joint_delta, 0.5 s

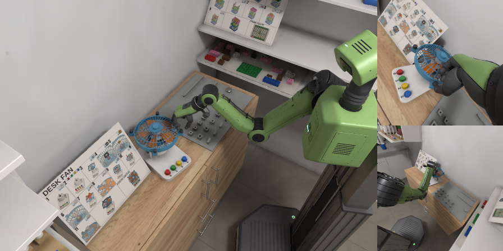R joints 32 -1 102 -95 0, 607 -147 1008, 3 1 -100, 100 1 3, 19, tips 15 30 124, 23 64 126, 6 65 125, -10 41 65. Torso joints 756. Base. Camera 444 761 2041, 10 -66 -74, -99 -16 1

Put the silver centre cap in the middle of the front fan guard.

R510567465448651530t500485500i500515500m500515500r500500500 B500500500
